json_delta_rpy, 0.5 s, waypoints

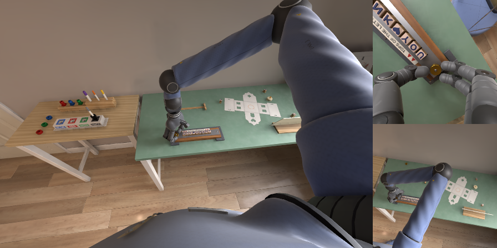R 585 -15 830, -1 0 -100, -71 70 1, 23, tips 0 -24 159, 15 22 161, -15 21 160. Base. Camera 132 -14 1498, 62 -8 -78, -14 -99 0

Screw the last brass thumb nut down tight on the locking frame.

{"arm": {"position": {"x": 24.5, "y": 1.0, "z": 29.5}, "rotation": {"roll": -0.1, "pitch": 0.1, "yaw": 0.4}, "grip": 0.18, "thumb": {"thumb_x": 0.0, "thumb_y": -2.6, "thumb_z": 0.1}, "index": {"index_x": 0.0, "index_y": 2.6, "index_z": -0.4}, "middle": {"middle_x": 0.0, "middle_y": 3.3, "middle_z": 0.0}}}
